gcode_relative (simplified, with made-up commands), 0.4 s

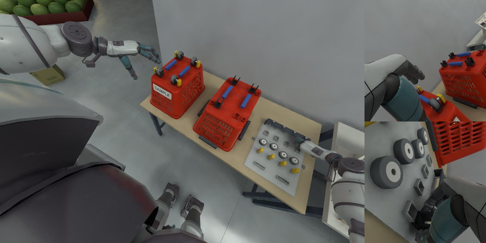R 707 -554 31, 65 -19 -74, 28 96 0, 35, tips 21 31 154, 30 85 155, 6 86 154. L 481 430 417, 31 -29 -91, -68 60 -42, 119, tips 21 14 152, 30 -130 154, 6 -130 154. Base. Camera 107 31 809, 43 23 -87, 47 -88 0

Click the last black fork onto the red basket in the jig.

T1 G91 G1 X0.0 Y0.0 Z0.0 A0.0 B0.0 C0.0 S16.9
T1 M100 (thumb) 0.6 3.5 -0.9
T1 M100 (index) 0.0 -2.2 -0.4
T1 M100 (middle) 0.2 -3.7 0.1
